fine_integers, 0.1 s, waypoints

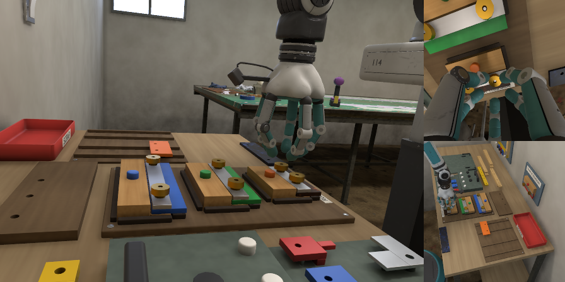R 410 49 65, 0 0 -100, -94 -34 0, 37, tips 0 -27 146, 26 -8 147, 16 22 147, -15 22 146, -25 -8 147. Base. Camera 672 543 195, -24 -94 -23, -97 23 8
40999,4932,6505,25740,-17980,-37,3734,0,-2664,14620,2554,-840,14668,1566,2156,14657,-1508,2207,14629,-2533,-799,14680,0,0,0

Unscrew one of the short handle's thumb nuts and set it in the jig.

41045,4936,4539,25740,-17975,-45,3703,0,-2633,14716,2488,-888,14674,1577,2080,14668,-1497,2208,14667,-2518,-804,14684,-4,25,0
